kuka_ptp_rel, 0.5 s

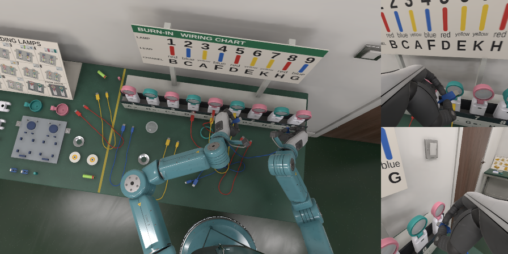R joints 58 -3 -35 98 -22 -115 100, 604 -100 269, 58 21 -79, 34 -94 0, 1, tips 18 35 106, 18 58 108, 7 45 65. L joints 82 36 -67 108 39 -78 110, 603 95 270, 31 -53 -79, -87 -50 0, 5, tips 19 -32 106, 19 -60 107, 7 -45 65. Torso joints 298. Base. Camera 289 225 1357, 24 3 -97, 14 -99 1

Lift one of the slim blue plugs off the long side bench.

R: PTP_REL {A1 0.07, A2 -0.13, A3 -0.14, A4 -0.07, A5 -0.11, A6 -0.10, A7 0.05}
R: GRIP(0.1)
L: PTP_REL {A1 -0.07, A2 0.25, A3 0.08, A4 0.19, A5 0.06, A6 0.09, A7 -0.01}
L: GRIP(1.8)
SET_base({forward -0.6, left -94.3, turn_left 0.00})
